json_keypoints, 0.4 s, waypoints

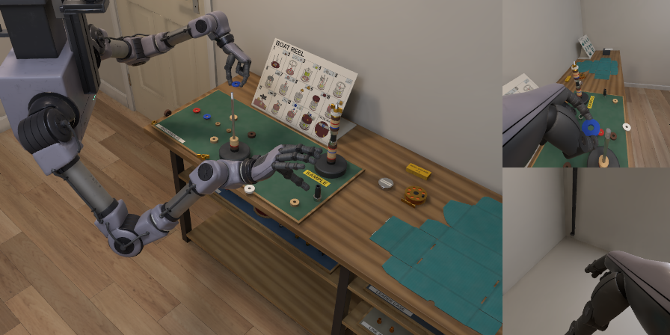R 685 -318 495, 92 -36 -18, 16 -9 98, 96, tips 15 -12 123, 26 105 124, 5 106 125, -16 106 122, -40 102 103. L 497 357 318, -15 -47 -87, -97 22 5, 14, tips 15 -26 124, 22 -65 125, 5 -45 63, -12 -43 55, -28 -41 51. Base. Camera 544 -1308 1369, 0 75 -66, 100 -1 -1
{"right": {"points": [574.8, -275.1, 517.4, 675.1, -313.1, 438.3, 694.1, -323.2, 552.3], "thumb": [15.0, -12.1, 123.1], "index": [25.9, 105.5, 124.4], "middle": [5.0, 106.4, 125.3], "ring": [-16.1, 106.2, 121.7], "little": [-39.7, 102.0, 103.2]}, "left": {"points": [515.3, 413.1, 422.3, 480.9, 361.0, 318.4, 514.0, 353.5, 316.8], "thumb": [15.4, -26.2, 124.4], "index": [22.1, -65.0, 125.2], "middle": [5.0, -45.4, 62.6], "ring": [-11.8, -43.0, 55.3], "little": [-27.8, -40.6, 50.6]}, "base": [0.0, 0.0, 0.000]}

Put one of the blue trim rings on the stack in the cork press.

{"right": {"points": [574.5, -275.0, 517.3, 674.9, -312.9, 438.1, 693.9, -323.0, 552.1], "index": [25.9, 105.4, 124.4], "ring": [-16.1, 106.2, 121.8]}, "left": {"points": [505.7, 386.3, 415.4, 475.1, 333.9, 311.4, 494.5, 329.5, 309.9], "thumb": [17.3, -40.3, 121.0], "index": [21.1, -51.9, 121.2], "middle": [5.0, -44.6, 63.4], "ring": [-11.6, -42.7, 55.5], "little": [-27.7, -40.7, 50.6]}, "base": [0.1, 0.1, 0.000]}
